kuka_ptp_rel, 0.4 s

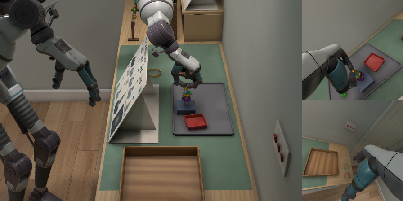R joints 103 58 -46 108 -113 96 -141, 728 -329 420, 0 0 -100, 100 0 0, 119, tips 21 -14 152, 30 130 154, 6 130 155. L joints 123 53 -111 107 51 -66 86, 782 270 116, 0 -1 -100, -94 -33 0, 1, tips 24 -42 133, 27 -72 135, 9 -56 79. Torso joints 451. Base. Camera 1519 -1172 1150, -44 70 -56, 85 52 -2

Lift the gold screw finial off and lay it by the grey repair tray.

R: PTP_REL {A1 0.28, A2 -0.06, A3 0.09, A4 0.13, A5 0.05, A6 0.26, A7 0.10}
L: PTP_REL {A1 -0.84, A2 -7.99, A3 1.27, A4 -5.38, A5 7.57, A6 -21.36, A7 29.60}
L: GRIP(0.0)
SET_torso({t1 -1.3})
